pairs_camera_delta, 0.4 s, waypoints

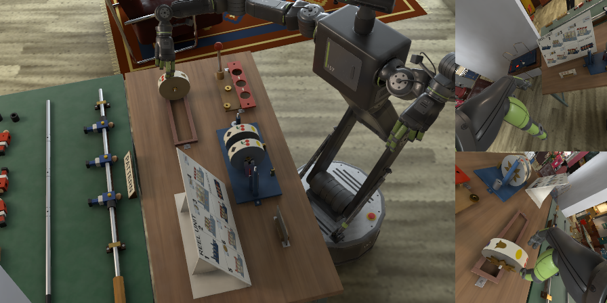R -240 -327 2067, -16 66 73, 22 75 -63, 54, tips 15 12 124, 24 81 125, 7 81 125, -10 40 66, -21 40 59. L 488 -43 1411, 4 63 77, 79 -49 36, 96, tips 15 12 123, 24 -105 124, 6 -106 125, -10 -40 67, -21 -39 59. Base. Camera 2392, -4 -63 -77

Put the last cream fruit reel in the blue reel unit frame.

R: position x=+2 y=+20 z=+27 rotation rx=+0.1 ry=-0.2 rz=+0.1 grip=-1 thumb thumb_x=+0 thumb_y=+0 thumb_z=+0 index index_x=+0 index_y=+0 index_z=+0 middle middle_x=+0 middle_y=+0 middle_z=+0 little little_x=+0 little_y=+0 little_z=+0 | L: position x=+0 y=+0 z=+0 thumb thumb_x=+0 thumb_y=+0 thumb_z=+0 index index_x=+0 index_y=+0 index_z=+0 middle middle_x=+0 middle_y=+0 middle_z=+0 ring ring_x=+0 ring_y=+0 ring_z=-1 little little_x=-1 little_y=+0 little_z=+1 | base forward=+0 left=+0 turn_left=+0.0
